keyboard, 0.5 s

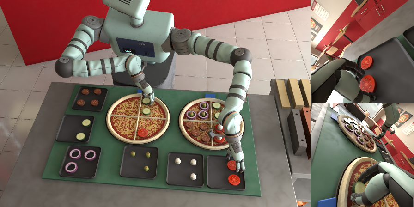R -42 1106 994, 0 100 0, 64 0 -77, 32, tips 13 16 104, 18 59 105, 3 63 106. L 307 1106 639, 0 100 0, -42 0 91, 48, tips 13 -10 104, 18 -70 105, 4 -71 105. Base. Camera 1140, 0 75 66, 100 1 0

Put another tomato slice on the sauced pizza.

R> a8 r17 s3 e2 z12 thumb 0 -4 0 index 0 8 0 middle 0 4 -1 L> a8 r13 w4 e2 x10 thumb 0 -3 0 index 0 7 0 middle 0 6 0
